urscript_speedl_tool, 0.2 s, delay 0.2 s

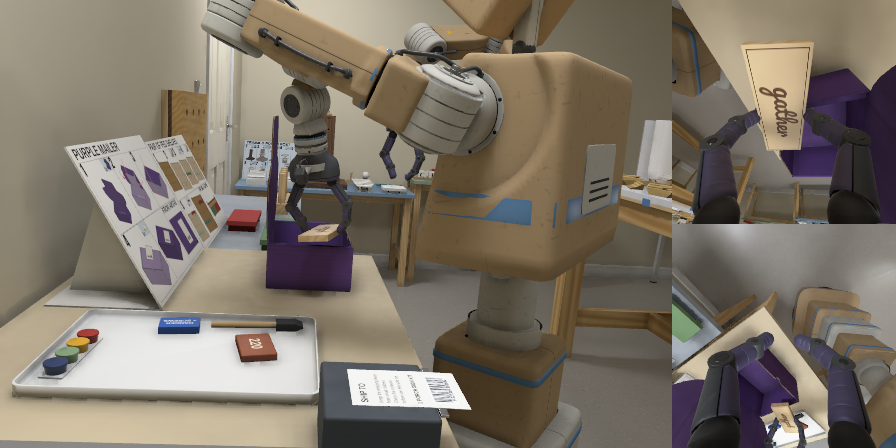R 163 136 1361, 0 100 0, 83 0 -55, 23, tips 0 -20 146, 0 19 146. L -14 216 1061, 17 97 16, -97 14 22, 49, tips 0 30 146, 0 -35 146. Base. Camera 346, 1 19 98, 100 -6 0

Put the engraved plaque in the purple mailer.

speedl(in_tool([0.000, 0.000, 0.000, 0.00, 0.00, 0.00]), a=5) # right
rq_move(208) # right
set_thumb([0.000, 0.000, 0.000]) # right
set_index([0.000, 0.000, 0.000]) # right
speedl(in_tool([-0.219, 0.072, 0.060, -0.35, -0.09, -0.42]), a=5) # left
rq_move(186) # left
set_thumb([0.000, 0.000, 0.000]) # left
set_index([0.000, 0.000, 0.000]) # left
set_base([0.000, 0.000, 0.00])
